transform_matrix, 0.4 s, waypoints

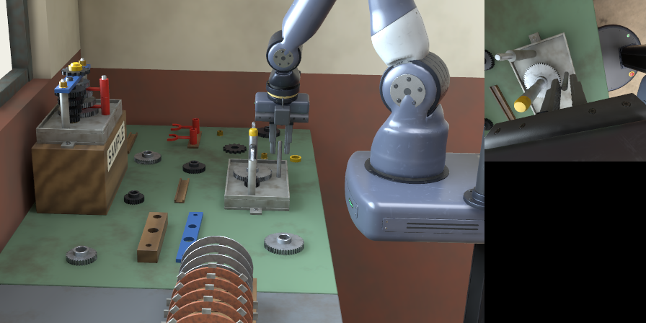R 305 -145 93, 0 -17 -99, -100 1 0, 19. Camera 368 1437 669, 1 -93 -36, -100 -2 2
matrix: -0.007 -1.000 0.002 0.305 -0.985 0.006 -0.170 -0.145 0.170 -0.003 -0.985 0.093; gripper: 0.019

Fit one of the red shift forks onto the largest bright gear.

matrix: -0.007 -1.000 0.003 0.305 -0.985 0.006 -0.170 -0.155 0.170 -0.004 -0.986 0.133; gripper: 0.023
